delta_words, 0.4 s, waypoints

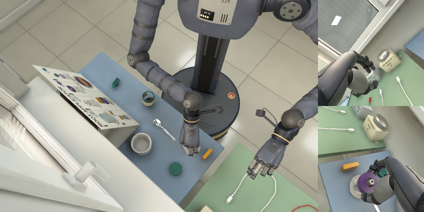R 86 1081 315, 1 100 0, -8 0 -100, 52, tips 14 9 124, 24 75 125, 6 76 125, -10 42 56, -22 41 51. L 290 971 180, -21 84 -49, 63 50 59, 26, tips 14 -26 124, 23 -67 125, 6 -67 125, -10 -40 66, -21 -39 60. Base. Camera 1144, -5 91 41, 100 5 0

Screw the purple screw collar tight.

R left 4 down 5 away 2 cw 37 close 14t503531494i498486497m500485496r500500501l500500500 L down 1 near 1 open 1t500500500i500500500r500500499l500500500 B500500500
